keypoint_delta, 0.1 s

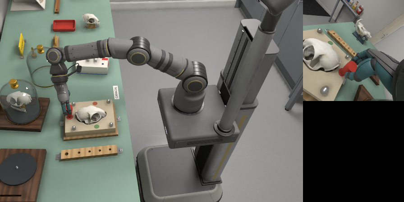R -260 985 794, 5 100 -5, 16 -6 -98, 23, tips 13 21 104, 21 57 105, 6 55 105. Base. Camera 1079, 6 75 66, 100 -8 0

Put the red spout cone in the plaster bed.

R500504501502499484497500514t501512497i498492498m500496499 B500500500
